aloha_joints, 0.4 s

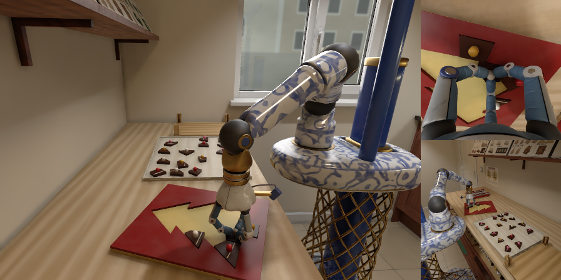R joints -72 61 -43 79 44 61 -32, 426 407 23, -4 -1 -100, 61 79 -4, 12, tips 0 -13 133, 12 6 133, -12 7 132. Torso joints 581. Base. Camera 525 908 435, -6 -95 -32, -100 6 2
[-1.262, 1.057, -0.744, 1.371, 0.772, 1.057, -0.555, 0.08, 0.000, -0.013, 0.133, 0.012, 0.006, 0.133, -0.012, 0.007, 0.132, 0.581, 0.000, 0.000, 0.000]

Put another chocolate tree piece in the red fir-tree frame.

[-1.262, 1.057, -0.744, 1.371, 0.772, 1.057, -0.556, 0.12, 0.000, -0.017, 0.133, 0.014, 0.007, 0.133, -0.014, 0.008, 0.132, 0.581, 0.000, 0.000, 0.000]
